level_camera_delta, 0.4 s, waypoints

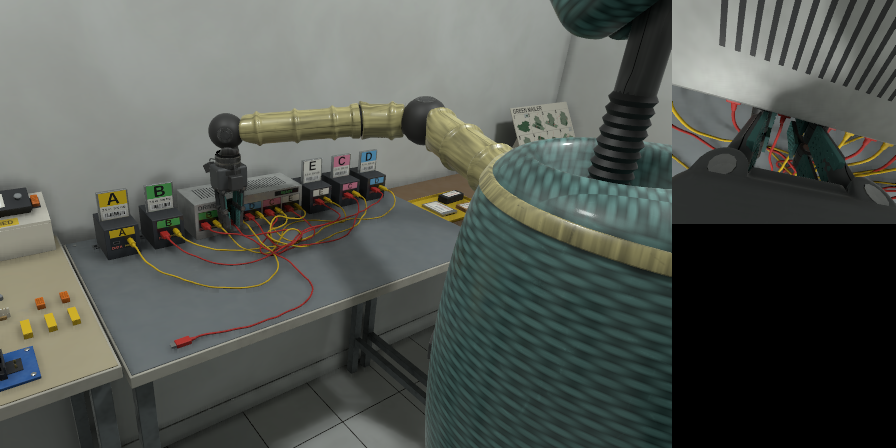R -244 542 1194, 1 100 -1, 80 -1 59, 22. Base. Camera 598, 2 41 91, 100 -6 0

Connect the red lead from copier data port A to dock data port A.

R501480495501500502500 B500500500
